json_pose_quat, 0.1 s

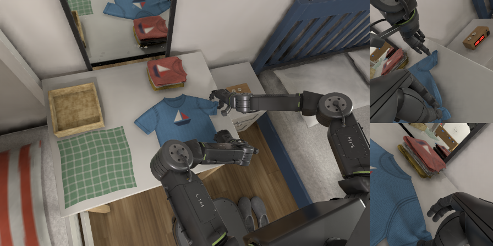R 632 -96 849, 4 1 -100, 99 17 4, 41, tips 13 16 104, 20 69 106, 5 69 106, -8 34 55, -18 33 50. L 446 -39 855, 2 1 -100, -99 11 -2, 0, tips 12 -29 105, 14 -41 105, 5 -38 53, -8 -36 47, -18 -35 43. Base. Camera 265 346 1748, 32 -27 -91, -35 -92 15
{"right": {"position": [0.632, -0.096, 0.849], "rotation": [0.012, 0.646, 0.763, 0.013], "gripper": 0.041, "thumb": [0.013, 0.016, 0.104], "index": [0.020, 0.069, 0.106], "middle": [0.005, 0.069, 0.106], "ring": [-0.008, 0.034, 0.055], "little": [-0.018, 0.033, 0.050]}, "left": {"position": [0.446, -0.039, 0.855], "rotation": [0.010, -0.668, 0.744, -0.005], "gripper": 0.000, "thumb": [0.012, -0.029, 0.105], "index": [0.014, -0.041, 0.105], "middle": [0.005, -0.038, 0.053], "ring": [-0.008, -0.036, 0.047], "little": [-0.018, -0.035, 0.043]}, "base": [0.000, 0.000, 0.000]}

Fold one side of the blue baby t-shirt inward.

{"right": {"position": [0.634, -0.094, 0.839], "rotation": [0.012, 0.656, 0.755, 0.013], "gripper": 0.030, "thumb": [0.013, 0.018, 0.104], "index": [0.020, 0.065, 0.105], "middle": [0.005, 0.064, 0.105]}, "left": {"thumb": [0.015, -0.052, 0.096], "index": [0.019, -0.021, 0.095], "little": [-0.018, -0.034, 0.043]}}
